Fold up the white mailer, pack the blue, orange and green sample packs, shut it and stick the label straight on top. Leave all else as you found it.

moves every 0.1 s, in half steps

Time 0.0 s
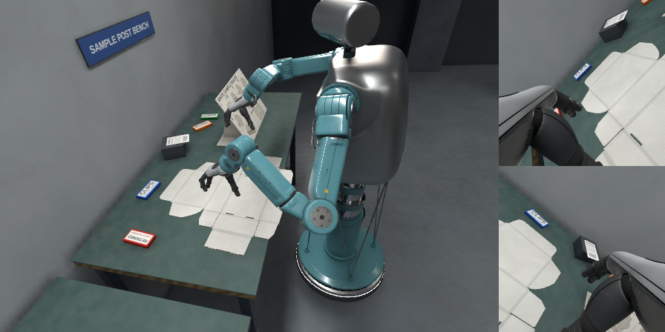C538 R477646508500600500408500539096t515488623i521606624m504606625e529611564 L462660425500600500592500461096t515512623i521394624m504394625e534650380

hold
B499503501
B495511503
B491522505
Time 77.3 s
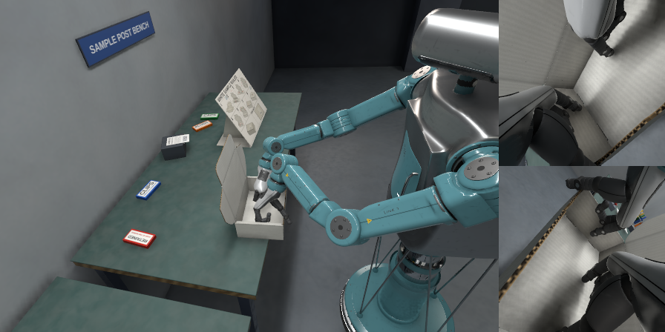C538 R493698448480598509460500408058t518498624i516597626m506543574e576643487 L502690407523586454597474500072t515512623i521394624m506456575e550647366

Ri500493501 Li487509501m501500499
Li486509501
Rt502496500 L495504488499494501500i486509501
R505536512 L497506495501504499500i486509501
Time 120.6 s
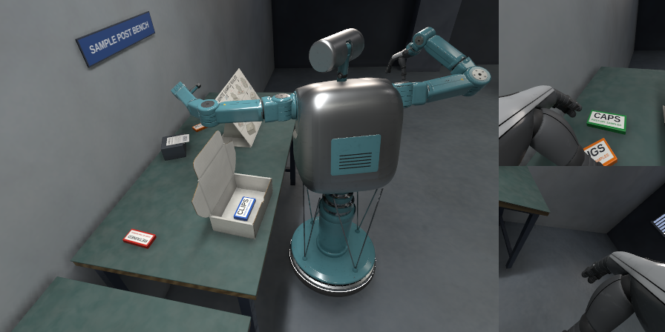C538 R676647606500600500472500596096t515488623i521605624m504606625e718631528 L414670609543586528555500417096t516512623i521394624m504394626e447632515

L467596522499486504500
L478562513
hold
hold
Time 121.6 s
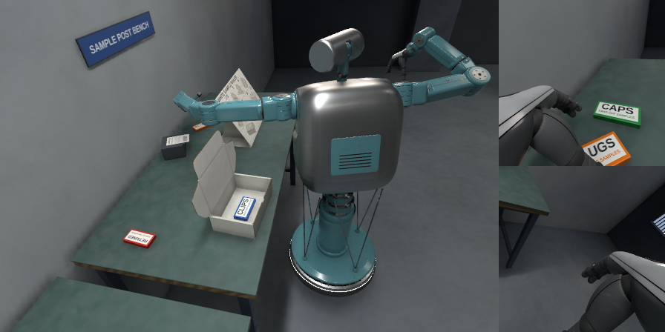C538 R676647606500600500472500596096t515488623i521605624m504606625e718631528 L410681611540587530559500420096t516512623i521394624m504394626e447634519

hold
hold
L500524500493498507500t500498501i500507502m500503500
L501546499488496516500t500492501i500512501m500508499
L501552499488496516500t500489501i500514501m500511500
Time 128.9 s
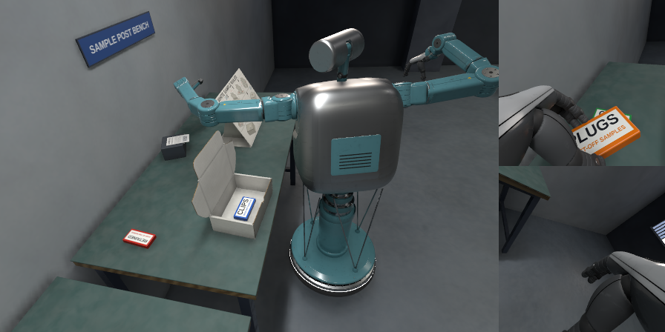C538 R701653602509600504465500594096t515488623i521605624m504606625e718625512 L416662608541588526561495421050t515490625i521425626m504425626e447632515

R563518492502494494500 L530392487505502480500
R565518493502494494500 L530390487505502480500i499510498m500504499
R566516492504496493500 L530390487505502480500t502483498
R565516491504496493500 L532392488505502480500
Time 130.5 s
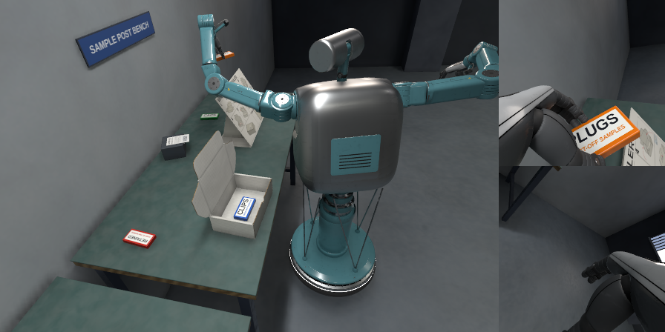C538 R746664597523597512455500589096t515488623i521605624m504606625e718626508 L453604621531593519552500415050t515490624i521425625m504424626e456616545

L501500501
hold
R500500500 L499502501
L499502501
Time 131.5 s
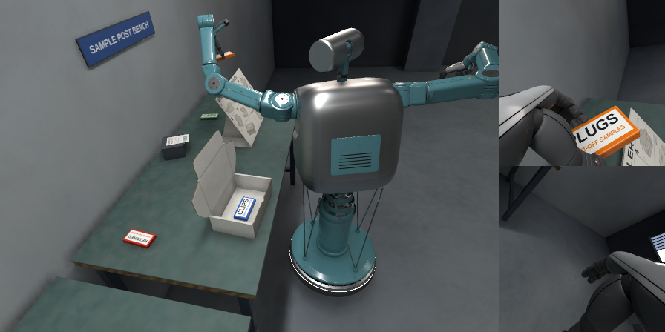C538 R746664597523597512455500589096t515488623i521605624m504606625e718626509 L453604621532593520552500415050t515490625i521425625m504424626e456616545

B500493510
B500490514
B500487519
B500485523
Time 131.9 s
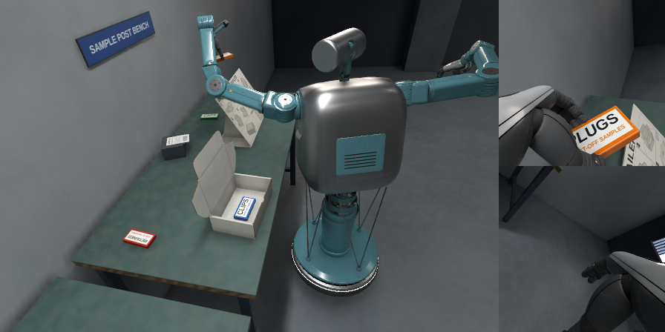C538 R746664604523597513451500587096t515488623i521605624m504606625e721626514 L452604616531593521555500417050t515490624i521425625m504424626e458616540

B501482527
B501479531
B501476535
B501473539
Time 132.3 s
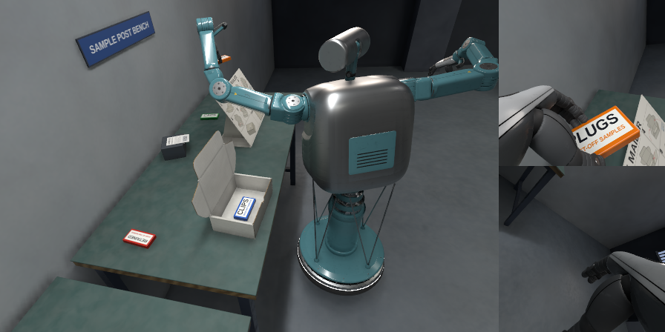C538 R743664620521597515443500582096t515488623i521605624m504606625e727626528 L450604603529593524563500422050t515490624i521425625m504424626e462616528

B502470543
B502468547
B502466551
B502463554
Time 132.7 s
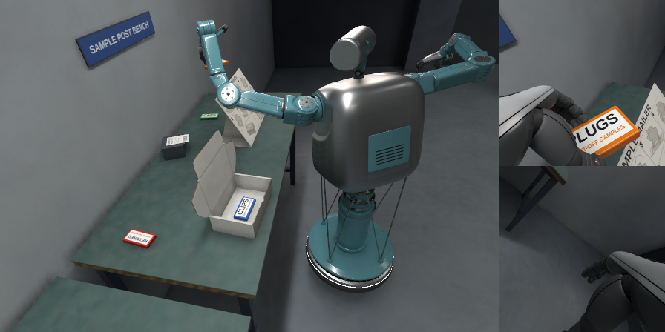C538 R737664643519597518432500573096t515488623i521605624m504606625e734626550 L449604585525593528573500432050t515490624i521425625m504424626e472616512

B502461557
B503459560
Lt501484498 B503457564
B503454567
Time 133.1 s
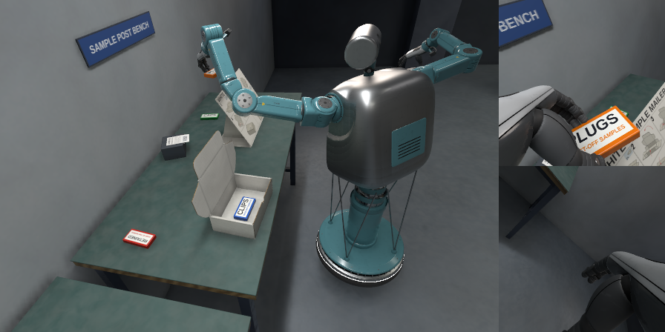C538 R724664671515597521419500559096t515488623i521605624m504606625e738626579 L451604560519593532585500447050t515490624i521425625m504424626e488616493

B503453569
B504451571
B504450574
B504448576
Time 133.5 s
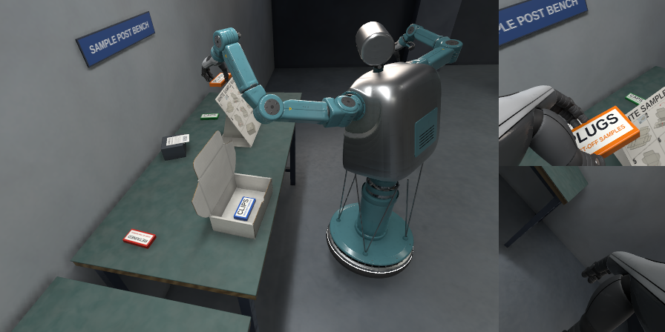C538 R702664700510597524408500540096t515488623i521605624m504606625e736626614 L460604533512593535594500467050t515490624i521425625m504424626e510616475

B504447578
B505446580
B505445582
B505443583
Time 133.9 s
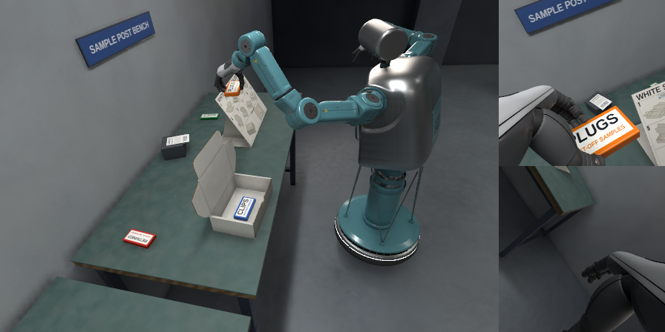C538 R670664726504597525401500516096t515488623i521605624m504606625e724626651 L477604505503593537600500491050t515490624i521425625m504424626e540616462

B505443583
B505443584
Lt501485499i500510498 B505442585
B505442586
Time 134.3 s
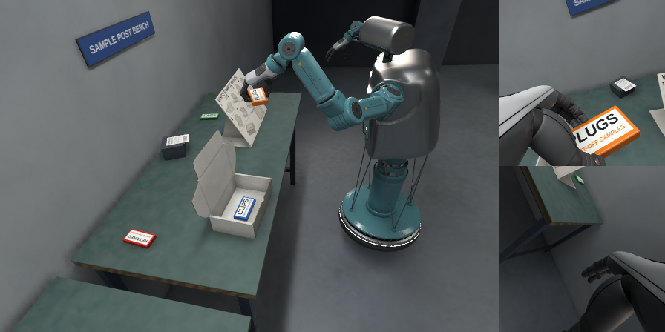C538 R631664745497597526400500490096t515488623i521605624m504606625e703626686 L502604481493593537599500517050t515490624i521425625m504424626e573616455

B505442586
Lt501483498i500511498m500505498 B505442586
B505442585
B505442585
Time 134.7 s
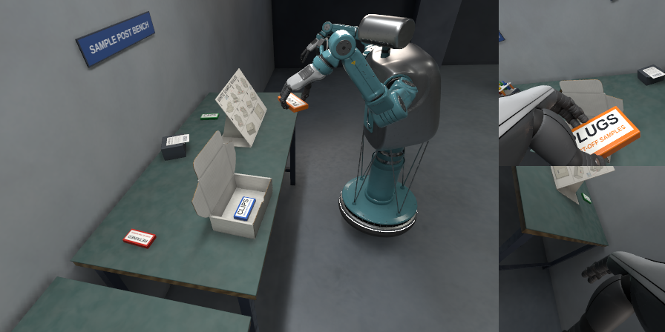C538 R588664753491597524407500464096t515488623i521605624m504606625e673626715 L532604464484593534591500542050t515490624i521425625m504425625e608616458

Lt501482498 B505442584
B505443583
Lt501481498i499512498 B505444582
B505445581
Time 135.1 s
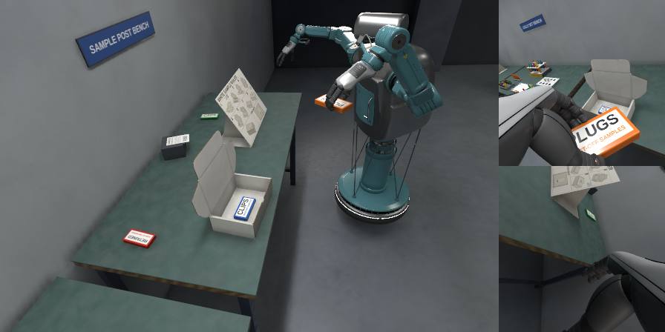C538 R545664749485597521419500442096t515488623i521605624m504606625e637626734 L565604456476593528577501564050t515490624i521425625m504425625e640616470

B504447579
Lt501482498 B504448577
B504449575
B504450573
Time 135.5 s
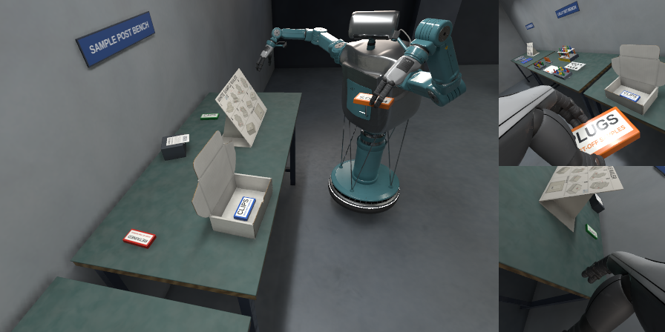C538 R507664736480597517435500424096t515488623i521605624m504606625e600626743 L597604456470593522559501581050t515490624i521425625m504425625e666616487

B504452571
B503454568
B503456565
B503457562
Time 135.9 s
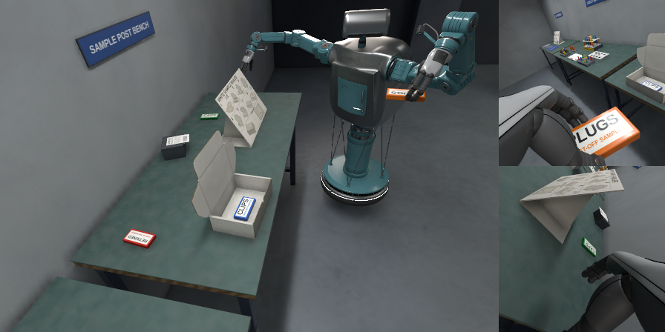C538 R477664717477597512452500412096t515488623i521605624m504606625e566626744 L624604462466593515541500591050t515490624i521425625m504425625e685616507

B503459559
B502462556
B502465553
B502467549
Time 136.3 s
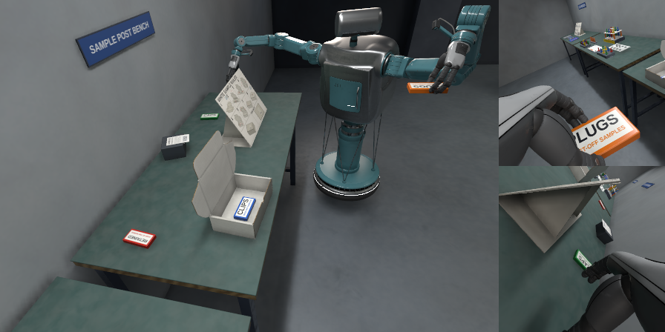C538 R456664697476597508468500405096t515488623i521605624m504606625e539626739 L645604472464593509524500597050t515490624i521425625m504425625e697616527

B501469545
B501472541
B501475537
B501477534
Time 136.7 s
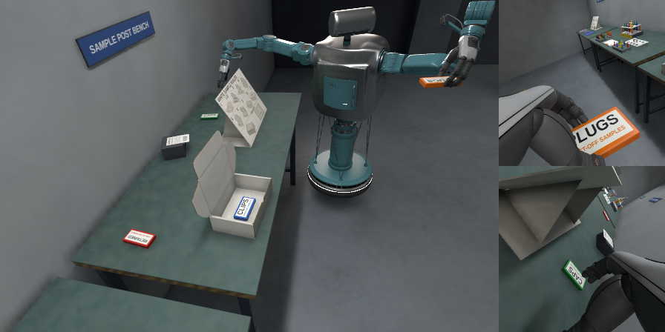C538 R444664682475597505480500402096t515488623i521605624m504606625e520626733 L657604480463593504513501599050t515490624i521425625m504425625e704616543

B501480530
B501483525
B500486520
B500488517
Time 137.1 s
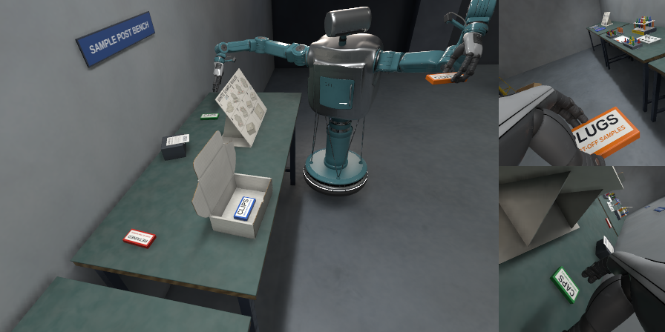C538 R436664670474597503488500401096t515488623i521605624m504606625e508626727 L666604487463593501504500600050t515490624i521425625m504425625e707616553

B500491513
B500495508
hold
hold
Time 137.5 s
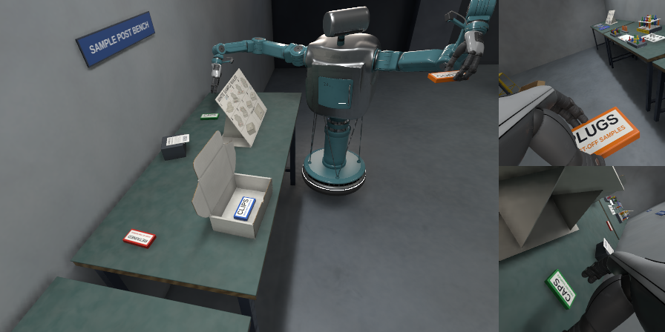C538 R433664665474597502492500400096t515488623i521605624m504606625e504626725 L670604490463593500501500600050t515490624i521425625m504425625e708616556

hold
hold
hold
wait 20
R483520468
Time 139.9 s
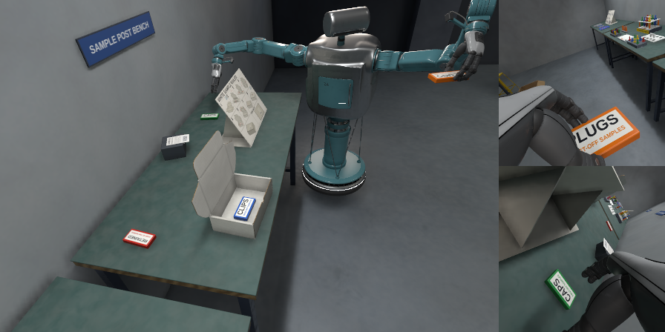C538 R433665665474597502491500400096t515488623i521605624m504606625e505626725 L670604490463593500501500600050t515490624i521425625m504425625e708616556

R464542438500502500500
R455554425
R456550426500504500500
R457548425
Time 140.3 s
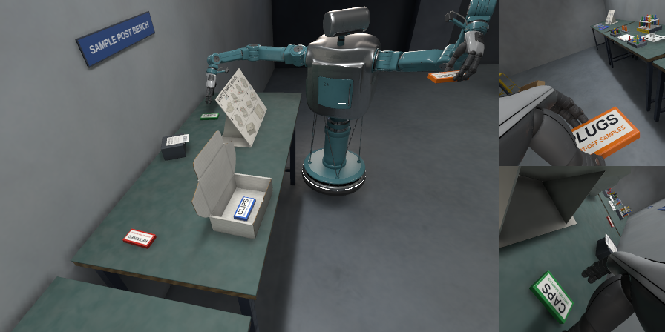C538 R424675649475597502490500401096t515488623i521605624m504606625e496632712 L670604490463593500501500600050t515490624i521425625m504425625e708616556

R461546430
R475530456501502501500
R491510484
hold
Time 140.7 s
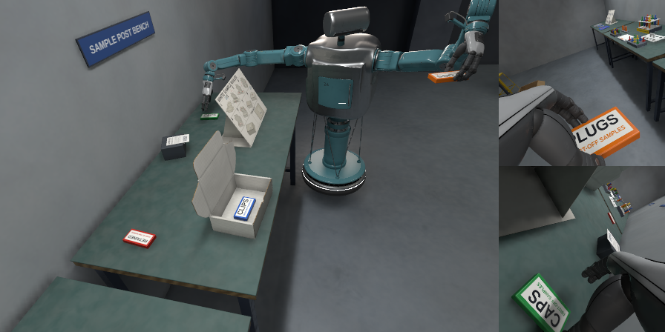C538 R420681641475597503489501401096t515488623i521605624m504606625e491637701 L670604490463593500501500600050t515490624i521425625m504425625e708616556

hold
R499528501t500504501i500499500m500499500
R499552501t500512502i500494501m500494500
R500558500t500517502i500489501m500488500
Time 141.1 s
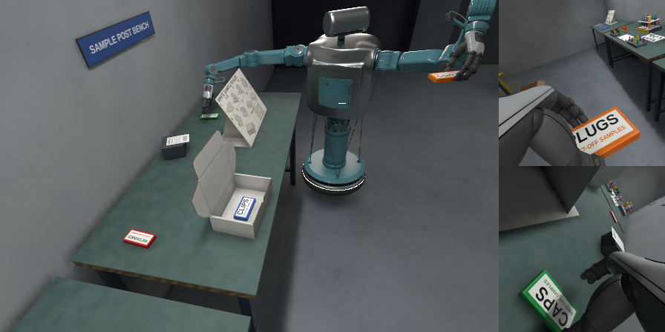C538 R419686641475597503489501401095t515492624i521601626m504604625e491638701 L670604490463593500501500600050t515490624i521425625m504425625e708616556

R500550500t500514501i500492500m500488500
R501540501t500511500i500494499m500488500
R500534500t500510500i500493499m500488500
R500532500t500511500i500491500m500488500
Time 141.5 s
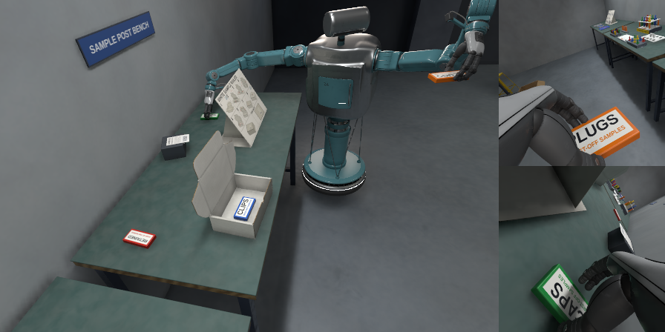C538 R420696641475597503489500401061t515511625i521588626m504586625e491640701 L670604490463593500501500600050t515490624i521425625m504425625e708616556

R500532500t500504500i500490500m500488500
R500518500t500502500i500490500m500495500
Rt500503499i500500499m500499499
R500506503500500500500t501518497i500494499m500496499
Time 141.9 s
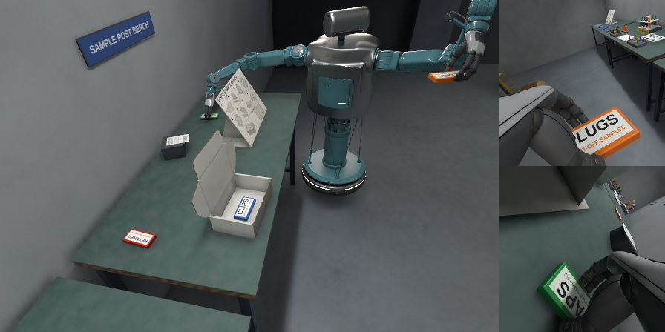C538 R420699641474597503489500401052t515514624i521581625m504581625e491641700 L670604490463593500501500600050t515490624i521425625m504425625e708616556

Rt502530493i500486498m500491498
Rt503532492i500482498m500489498
R500504500t502533491i500478496m500484496
Rt502531492m501484497
Rt502529493i500480497m501485497
Rt501526494i500483498m501487498
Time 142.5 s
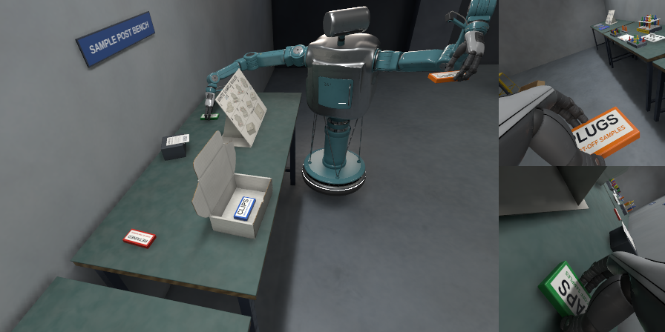C538 R420699641474597502489499401049t516517624i521581625m504581625e492641701 L670604490463593500501500600050t515490624i521425625m504425625e708616556

Rt501523495i500486498m500489498
Rt501520496i500488499
Rt500518497i500489499m500490498
Rt500517497i500490499
Rm500491498
R500500503t500519497i500489499m500490498 L493504505
R500480503t501520496i500488499 L465528525500506500500
R501454501t501522496m501489498 L433556548500512500500
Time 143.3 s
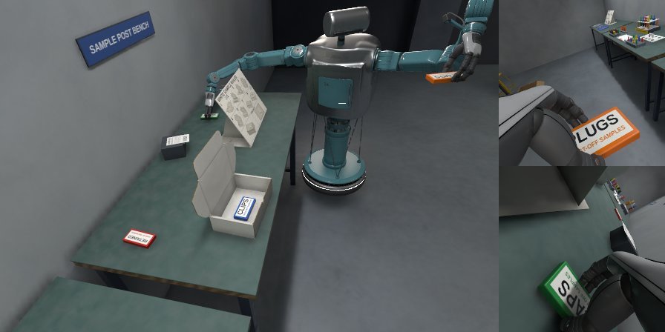C538 R420697641474597503489500401050t515516624i521581625m504580625e492641701 L667607492463593500503501600050t515490624i521425625m504425625e709618556

R503432503i500488499 L419570561500516500500
R508422509 L416572564501516501500
R520428531 L415572566501516501500
R537440552500498500500 L413572565501516501500
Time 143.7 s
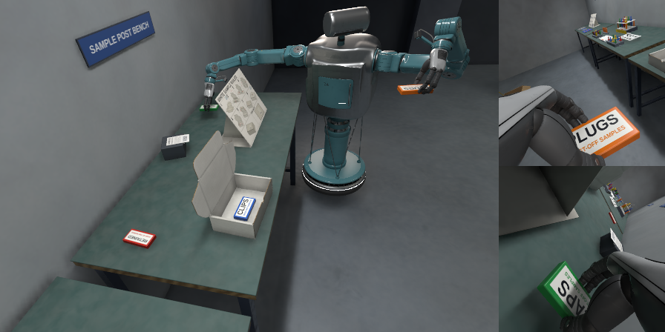C538 R421684643474597503489500401050t515516624i521580625m505580625e493636706 L651620504463593504512501599050t515490624i521425625m504425625e715626559

R548446567 L416572564501518501500e509514505
R551448569 L416572564501516501500e500510500
R549448571501498499500e546464568 L414572563501516501500e493512493
R549448571e550470564 L414572563501516501500
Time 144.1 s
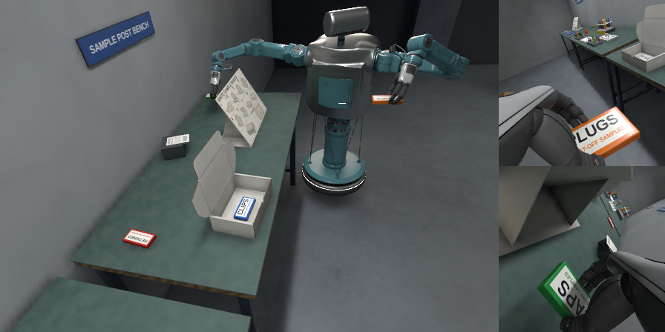C538 R432671658474596503490500401050t515516624i521580625m505580625e502626722 L631637519464593509525501597050t515490624i521425625m504425625e716628559

R549450571499498499500e552474559 L414572563501516501500
R551448569499498499500 L414570563500516500500
R551448569500496497500 L416572562500516500500
R549448571 L416572562501516501500
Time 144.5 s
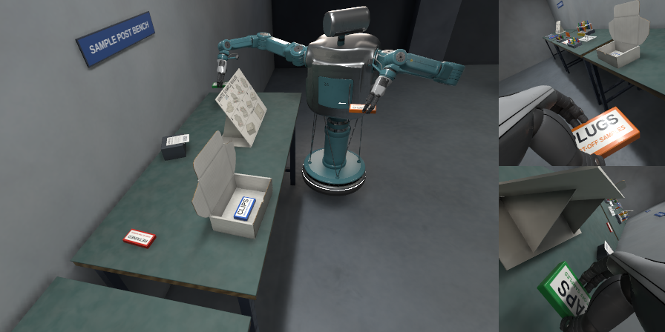C538 R441661671474596502491500400050t515516624i521580625m505580625e514621734 L615650531465593512535500594050t515490624i521425625m504425625e708632554

R549448571 L416572562501516501500
R546452565500498500500 L416570564500516500500
R528470541 L416570564500516500500e423530469
R511488515 L421566558501514501500e425530476
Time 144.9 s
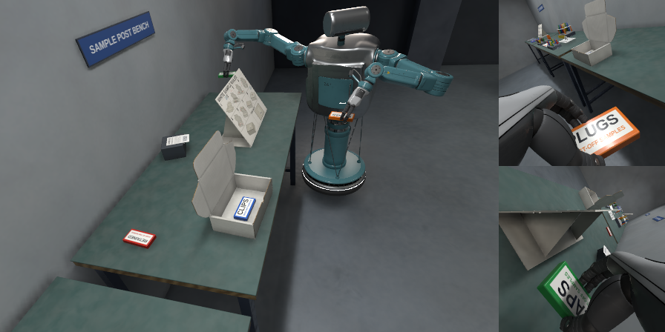C538 R452651686473596502493500400050t515516624i521580625m505580625e524618741 L595668547467593517547500588050t515490624i521425625m504425625e693639547

L450542535501510501500
L484516512500504500500
hold
hold
